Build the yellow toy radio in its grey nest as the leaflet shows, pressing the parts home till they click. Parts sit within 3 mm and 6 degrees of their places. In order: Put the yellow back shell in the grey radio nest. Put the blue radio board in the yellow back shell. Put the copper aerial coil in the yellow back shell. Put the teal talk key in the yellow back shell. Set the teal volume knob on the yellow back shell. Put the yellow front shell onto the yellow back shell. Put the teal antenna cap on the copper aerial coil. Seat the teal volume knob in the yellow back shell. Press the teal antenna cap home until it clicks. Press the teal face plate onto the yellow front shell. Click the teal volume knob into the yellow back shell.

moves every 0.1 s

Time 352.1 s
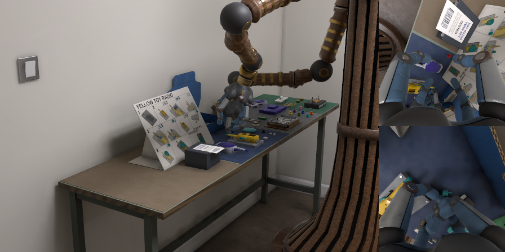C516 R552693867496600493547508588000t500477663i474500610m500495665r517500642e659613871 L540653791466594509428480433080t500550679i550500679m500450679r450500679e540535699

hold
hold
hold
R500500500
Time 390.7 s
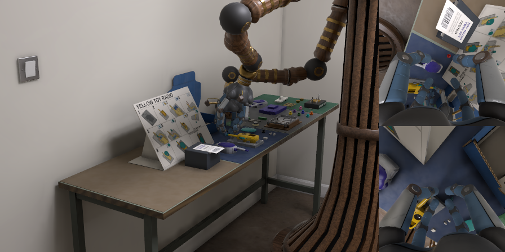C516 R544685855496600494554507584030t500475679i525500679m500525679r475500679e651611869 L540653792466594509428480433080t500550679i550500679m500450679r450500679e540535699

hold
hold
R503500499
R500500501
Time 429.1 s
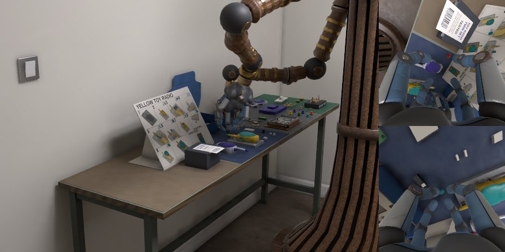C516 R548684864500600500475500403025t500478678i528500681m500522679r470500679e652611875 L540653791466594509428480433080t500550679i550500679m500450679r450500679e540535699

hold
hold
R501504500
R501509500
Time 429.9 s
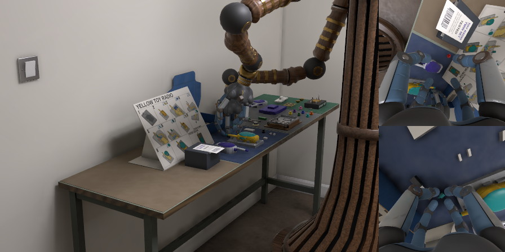C516 R547690864500600500475500403025t500478678i522500679m500522679r470500679e651611875 L540653791466594509428480433080t500550679i550500679m500450679r450500679e540535699

R502502500
hold
hold
Ri502500500
Rt500508500i501500500m500495500
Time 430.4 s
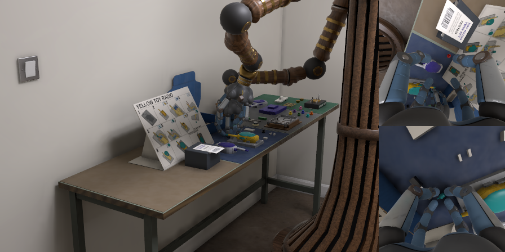C516 R547690864500600500475500403024t500479678i522500679m500522679r470500679e651611875 L540653791466594509428480433080t500550679i550500679m500450679r450500679e540535699

Ri502500500
Rt500508500m500495500
Rt500509499m500495500
Rt500509497i501501500m500495499
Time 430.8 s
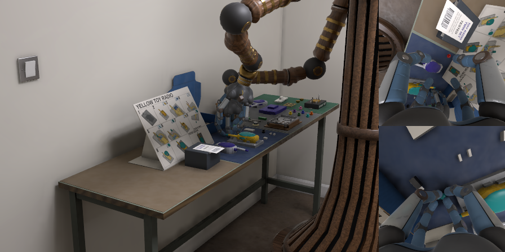C516 R547690864500600500475500403008t500489679i523500679m500517680r470500679e651611875 L540653791466594509428480433080t500550679i550500679m500450679r450500679e540535699

Rt500509496m500495499
R501500500t500511494i500501500m499495499
Rt500511495i499501501
Rt500509496m499494499
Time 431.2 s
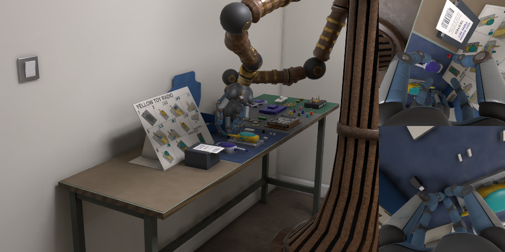C516 R547690864500600500475500403003t500496676i523501679m500519682r470500679e651611875 L540653791466594509428480433080t500550679i550500679m500450679r450500679e540535699

Ri499500500m499493498
Rt500505497
hold
hold
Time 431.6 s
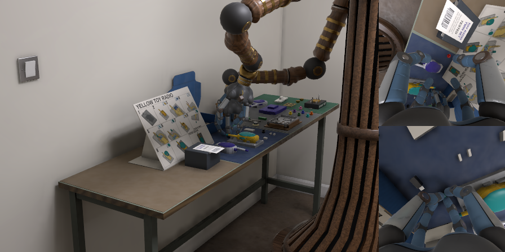C516 R547690864500600500475500403003t500496677i522501679m500518682r470500679e651611875 L540653791466594509428480433080t500550679i550500679m500450679r450500679e540535699

R501499500
R501497500
R501494500t500499499
R502493500t500497500
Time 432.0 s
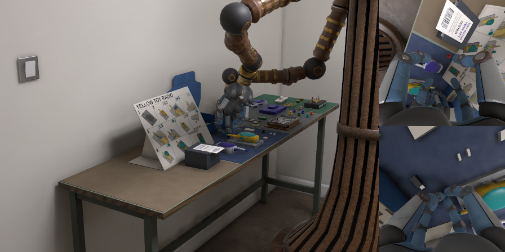C516 R547688864500600500475500403004t500494677i522501679m500518683r470500679e651611875 L540653791466594509428480433080t500550679i550500679m500450679r450500679e540535699

R502495500t500495500m499493497
Rt500497500
Rt500500499m499495498
Rt500504499
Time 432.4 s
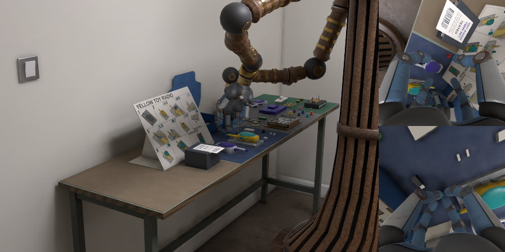C516 R547687864500600500475500403006t500490677i522501679m499515681r470500679e651611875 L540653791466594509428480433080t500550679i550500679m500450679r450500679e540535699

Rt500505499
Rt500501500m500499500
Rt500498500m500500499
Rt500497499i502500500m500501499r498500500
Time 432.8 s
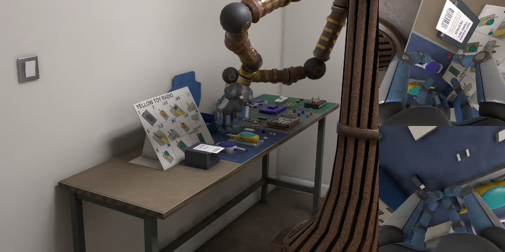C516 R547687864500600500475500403007t500490678i522501679m499516681r470500679e651611875 L540653791466594509428480433080t500550679i550500679m500450679r450500679e540535699

Rt500497499i503500500m500502499r497500500
Rt500497500i504500500m500503500r496500500
Rt500490501i506500500m500507500r494500500
Rt500489501i504500500m501509499r497500500
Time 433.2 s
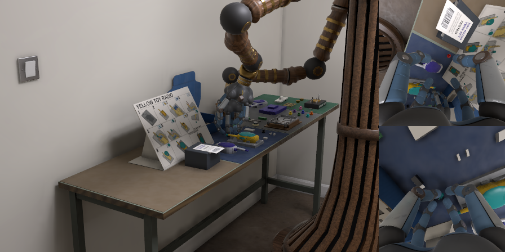C516 R547687864500600500475500403019t500482678i527501679m499520681r465500679e651611875 L540653791466594509428480433080t500550679i550500679m500450679r450500679e540535699

Rt500491501i501500500r500500499
Ri498499500m501504499r503500500
Ri497499500m501501499r504500500
R501499501500499500500t500501500m500498499r502500500
